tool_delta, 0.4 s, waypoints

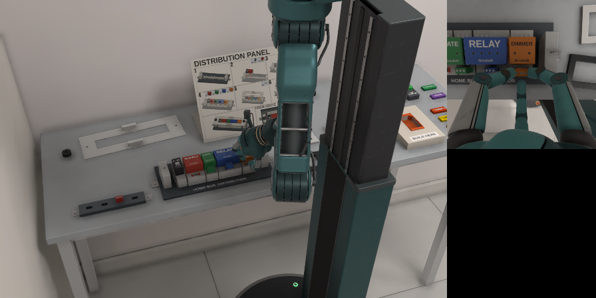R 60 1087 1260, -12 91 40, 96 21 -19, 18, tips 0 -20 153, 17 10 152, -11 6 150. Base. Camera 1159, -1 64 77, 100 2 0

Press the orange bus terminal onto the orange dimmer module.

R499501504499500500485t500505498i495497498m500500500 B500500500
